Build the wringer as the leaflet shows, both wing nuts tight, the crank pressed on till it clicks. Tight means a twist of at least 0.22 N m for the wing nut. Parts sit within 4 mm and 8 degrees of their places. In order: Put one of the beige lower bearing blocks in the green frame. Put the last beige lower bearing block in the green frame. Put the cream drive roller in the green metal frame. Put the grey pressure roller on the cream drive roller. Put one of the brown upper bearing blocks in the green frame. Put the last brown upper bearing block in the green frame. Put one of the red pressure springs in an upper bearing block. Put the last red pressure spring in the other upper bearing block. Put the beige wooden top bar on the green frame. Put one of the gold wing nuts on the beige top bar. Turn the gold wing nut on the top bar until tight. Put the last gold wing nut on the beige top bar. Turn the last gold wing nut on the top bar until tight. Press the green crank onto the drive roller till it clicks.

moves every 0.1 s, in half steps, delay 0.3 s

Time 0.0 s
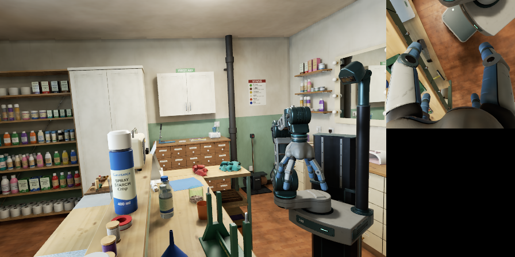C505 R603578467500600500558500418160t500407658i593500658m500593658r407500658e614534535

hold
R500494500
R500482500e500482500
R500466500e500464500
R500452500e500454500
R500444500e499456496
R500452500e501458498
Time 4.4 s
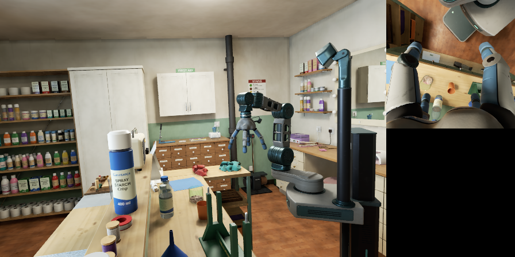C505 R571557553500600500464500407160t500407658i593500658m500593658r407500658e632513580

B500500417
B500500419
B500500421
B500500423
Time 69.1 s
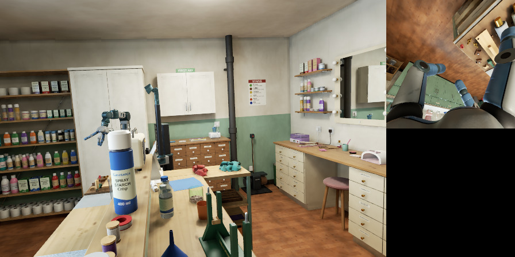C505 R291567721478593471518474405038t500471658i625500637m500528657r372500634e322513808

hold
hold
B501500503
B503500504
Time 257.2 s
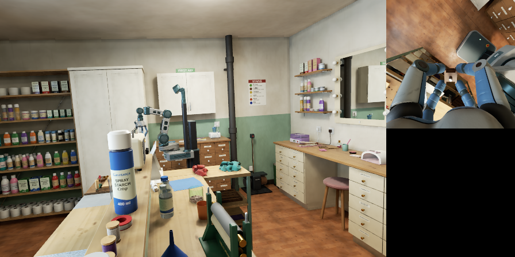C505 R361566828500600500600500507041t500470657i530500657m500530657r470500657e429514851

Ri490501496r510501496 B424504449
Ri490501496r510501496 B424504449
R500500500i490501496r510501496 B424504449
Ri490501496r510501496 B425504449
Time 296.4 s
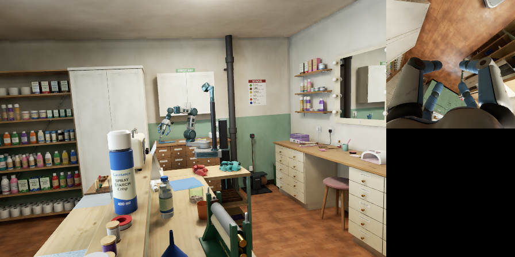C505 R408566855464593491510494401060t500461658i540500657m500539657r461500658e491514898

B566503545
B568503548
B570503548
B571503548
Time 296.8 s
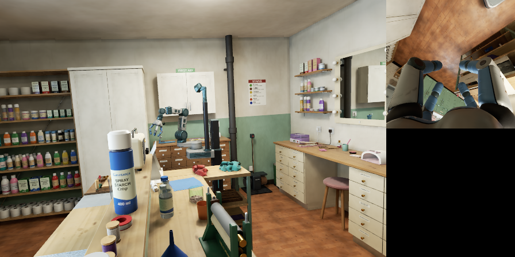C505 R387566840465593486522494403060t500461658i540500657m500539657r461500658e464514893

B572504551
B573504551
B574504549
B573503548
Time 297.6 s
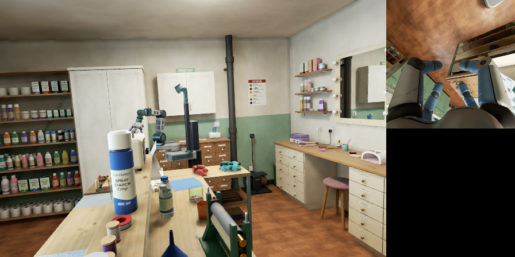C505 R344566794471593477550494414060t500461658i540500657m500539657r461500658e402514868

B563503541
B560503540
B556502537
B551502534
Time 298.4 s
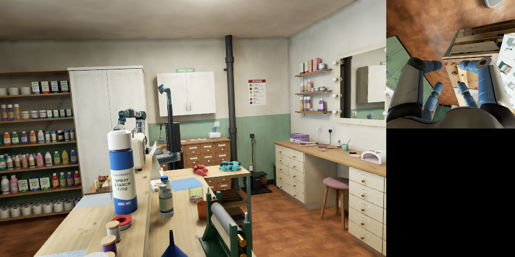C505 R320567744478593470571494430060t500461658i540500657m500539657r461500658e357514831

B526501516
R499498502 B520501512
B514501507
B508500504
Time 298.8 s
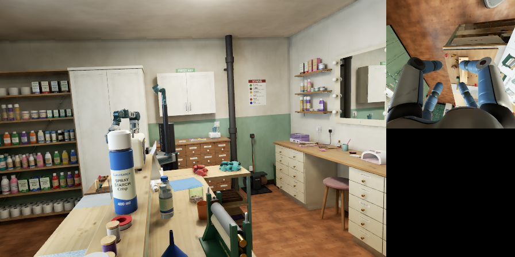C505 R315566728481593468576494436060t500461658i540500657m500539657r461500658e345514817

hold
hold
hold
hold
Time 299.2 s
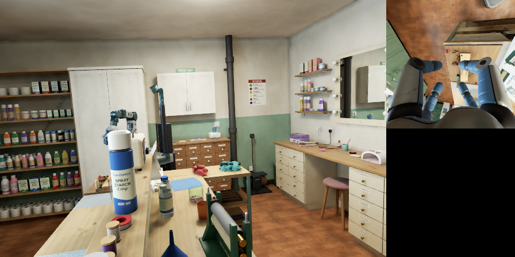C505 R313566722482593468578494438060t500461658i540500657m500539657r461500658e340514812

hold
hold
hold
hold
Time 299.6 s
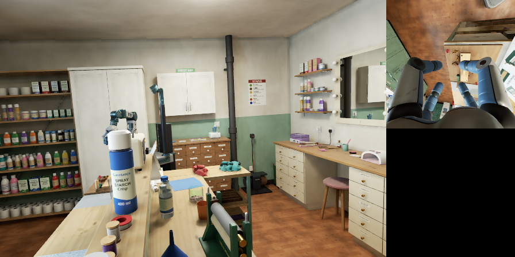C505 R313566722482593468578494438060t500461658i540500657m500539657r461500658e340514812

R499508491503500499500
R497518482
R496534467506502496500
R497548453508502494500
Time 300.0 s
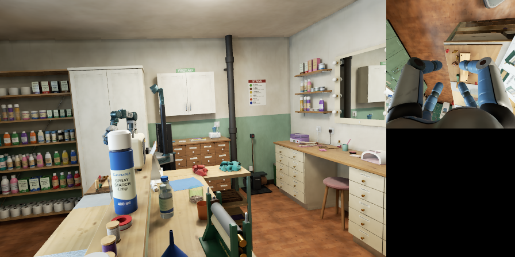C505 R313566722482593468578494438060t500461658i540500657m500539657r461500658e340514812

R496564437513502492500
R495574427513500492500
R494578422513502492500
R492578423513502492500
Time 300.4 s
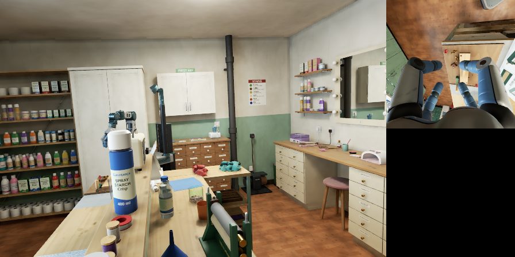C505 R313573715484595472578495437060t500461658i540500657m500539657r461500658e339513803

R492578422513502492500
R492578422513502492500
R494578422513502492500
R494578424511502491500
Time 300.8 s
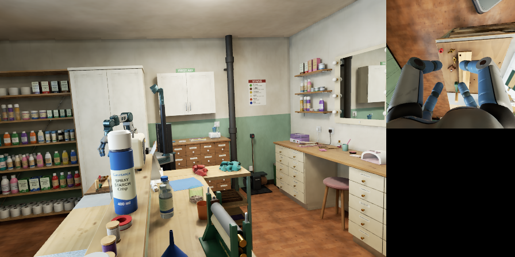C505 R312589700490598483576497436060t500461658i540500657m500539657r461500658e336515780

R495570433511502493500
R496558444508502494500
R497540459506500496500
R496524473503500497500
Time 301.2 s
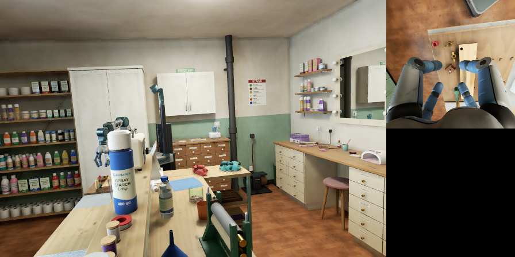C505 R311606684496600494575499434060t500461658i540500657m500539657r461500658e332526756

R498510487
hold
hold
hold
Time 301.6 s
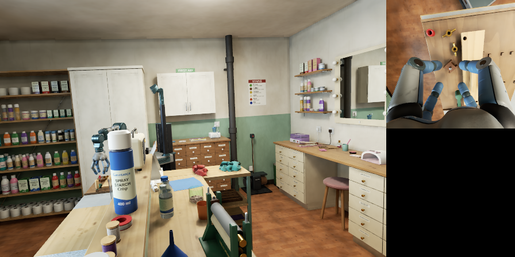C505 R310615675500600500575500434060t500461658i540500657m500539657r461500658e330537743

R500504500t500506500i494500500m500494500r506500500
R500510500t500504500i497500500m500497500r503500500
R500520500t500504498i493500498m500494498r507500498
R499526502500502500500t500505500i496500500m500496500r505500500
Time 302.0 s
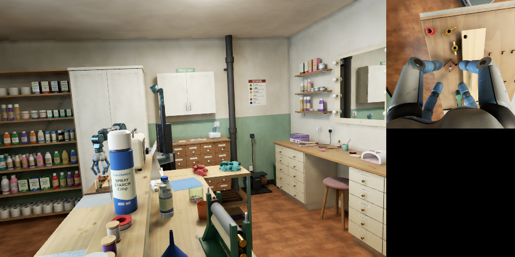C505 R310615675500600500575500434060t500461658i540500657m500539657r461500658e330537743

R499532502i496500500
R500532500i497500501m500497501r503500501
R500532500t500504500i496500500m500496500r504500500
R500530500i496500500m500496500r504500500
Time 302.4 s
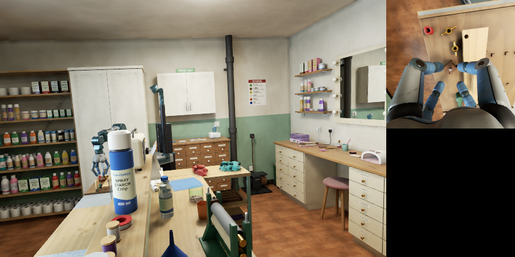C505 R310619675500600500574500433048t500467657i534500657m500534656r467500657e330538742

R499524502t500503499i496500499m500497499r504500499
R500520500t500506498i491500497m500491497r510500497
R500512500t500501499i498500499m500498499r502500499
R500508500t500504499i494500498m500494498r506500498
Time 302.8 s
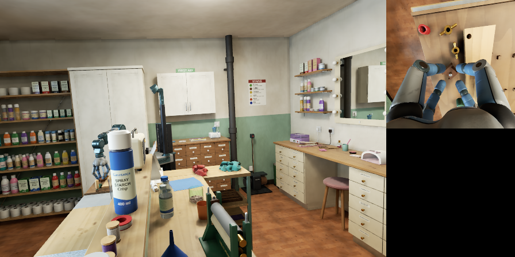C505 R310626675500600500574500433039t500472657i530500657m500530657r471500657e329540741

Rt500497502i503500502m500503502r496500502
hold
Rt500497501
hold
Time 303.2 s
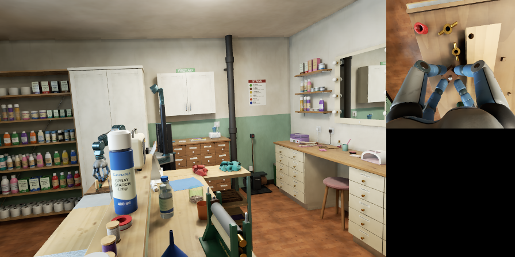C505 R310629675500600500574500433030t500475656i524500655m500525655r477500656e329541740

Rt500505500m500497500
Rm500497500r499500500
hold
Rm500497500
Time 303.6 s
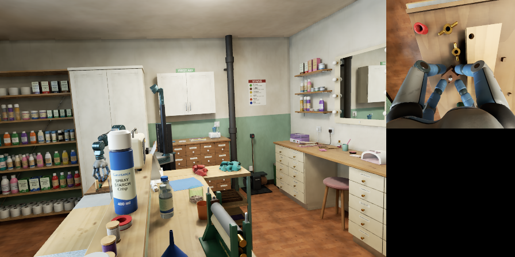C505 R310629675500600500574500433035t500473657i527500657m500527657r473500658e329541740

hold
hold
Rt500502499m500497500
hold
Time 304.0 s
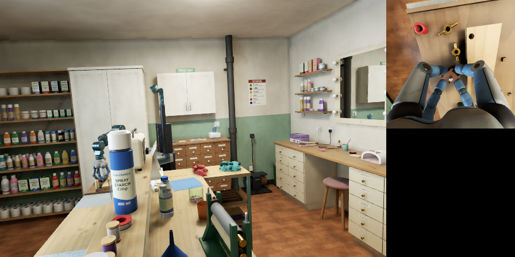C505 R310629675500600500574500433028t500477658i527500657m500524657r473500658e329541740

Rm500497500
Rt500502499m500497500
Rm500497500
Rm500497500
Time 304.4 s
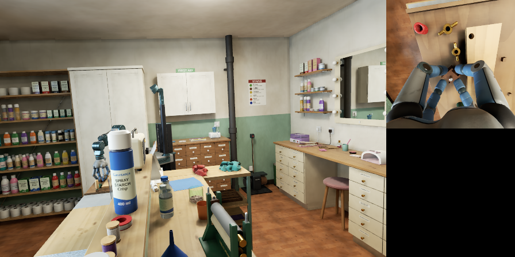C505 R310629675500600500574500433027t500478657i527500657m500523658r473500658e329541740

hold
hold
R500498500
R499494502
R500480506
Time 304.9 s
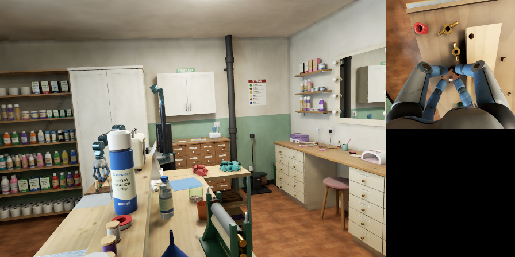C505 R310629675500600500574500433026t500478657i527500657m500524659r473500658e329541740

R500462513
R503442524
R503426535500498500500
R506416551
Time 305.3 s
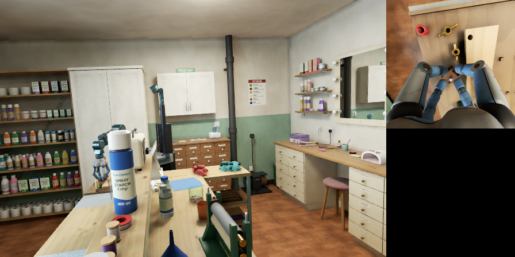C505 R310626675500600500574500433026t500478657i527500657m500524660r473500658e329540741

R506412563
R509416573503498499500
R512420578503496499500
R515424581
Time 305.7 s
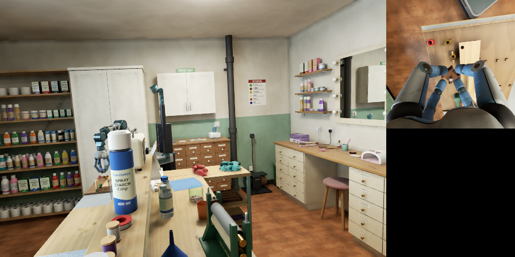C505 R311611684500600499575500434026t500478657i527500657m500524660r473500658e330530750

R518426586
R521432589503498499500
R523436590
R524438592503498499500
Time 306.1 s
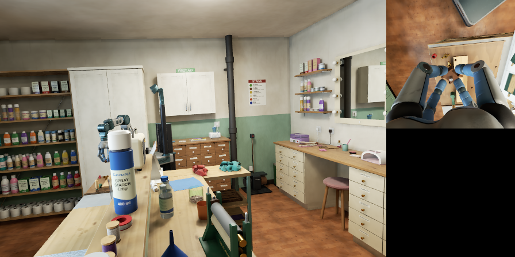C505 R313594700500600499576500435026t500478657i527500657m500524660r473500658e333520767

R526440593
R528442594502498501500
R528446592
R527452583503498499500
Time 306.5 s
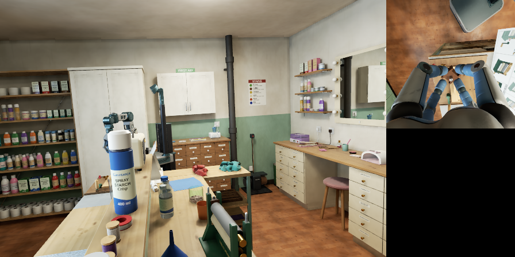C505 R318581719500600499577500436026t500478657i527500657m500524660r473500658e337514787

R521460570
R515472549e498506544
R510482533
R503490516
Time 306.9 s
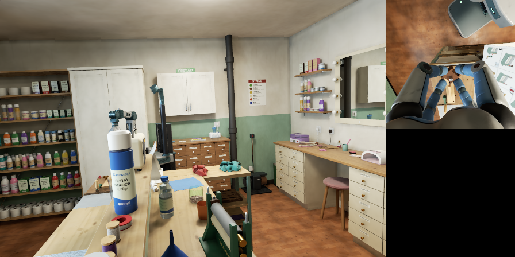C505 R324570738500600499578499437026t500478657i527500657m500524660r473500658e340513806

hold
hold
hold
R502500501
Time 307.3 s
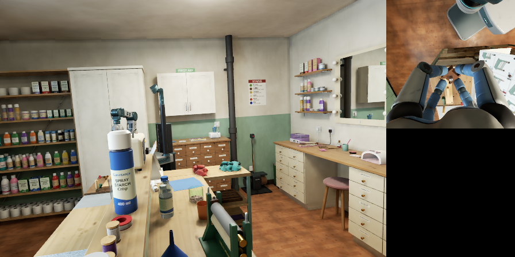C505 R326566744500600499578500437026t500478657i527500657m500524660r473500658e340514813

B497500498
B493500495
B488500491
B483500487
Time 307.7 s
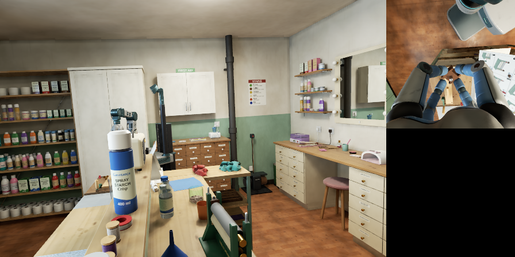C505 R326567744500600500578500437026t500478657i527500657m500524660r473500658e340514813

B478500484
B473500481
B468501478
R499498502 B463501474
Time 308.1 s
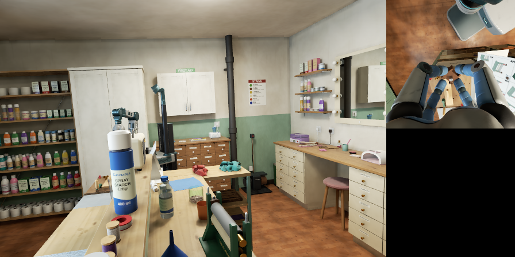C505 R328567749500600500576500435026t500478657i527500657m500524660r473500658e343514817

B459501472
B455501470
B451502466
B447502463
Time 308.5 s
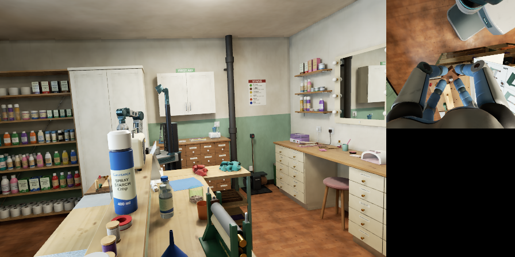C505 R333566763500600500571500429026t500478657i527500657m500524660r473500658e353514829

B444502461
B440502460
R500500500 B437503457
B435503455
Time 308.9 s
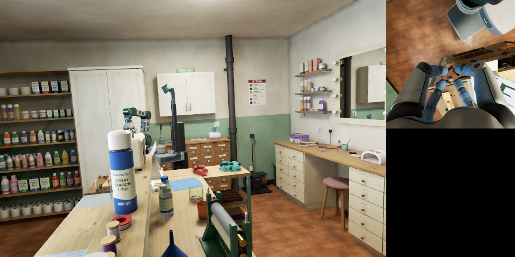C505 R343566782500600500563500422026t500478657i527500657m500524660r473500658e369514845

B433503454
B431503453
B429503451
B427504450
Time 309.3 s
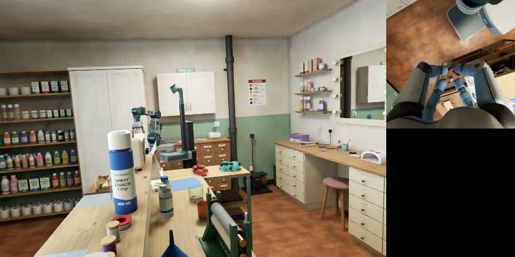C505 R358566804500600500552500414026t500478657i527500657m500524660r473500658e392514863

B426504449
B426504450
B426503451
B426504450
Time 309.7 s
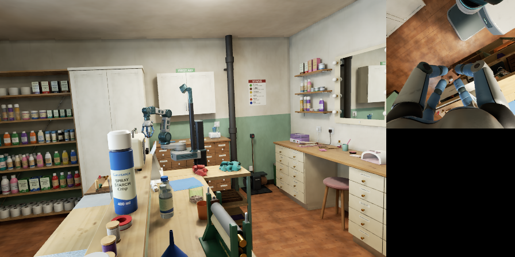C505 R379566827500600500538500407026t500478657i527500657m500524660r473500658e421514879

B426504449
B426504450
B428503452
B430503452
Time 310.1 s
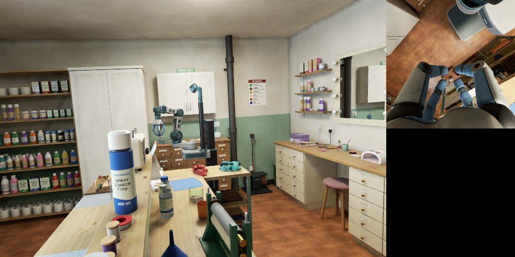C505 R404566847500600500523500403026t500478657i527500657m500524660r473500658e454514892

B431503452
B433503453
B436503456
B439503458
